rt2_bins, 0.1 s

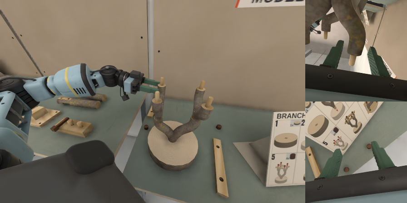R 551 -319 286, 67 1 -74, 1 -100 0, 60. L 505 291 312, 48 -87 -15, 88 48 1, 50. Base. Head 41 36. Camera 208 57 514, 61 53 -59, 66 -75 0

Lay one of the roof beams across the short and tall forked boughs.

0 130 143 117 127 130 131 106 127 135 128 143 122 121 139 128 128 128 128 128
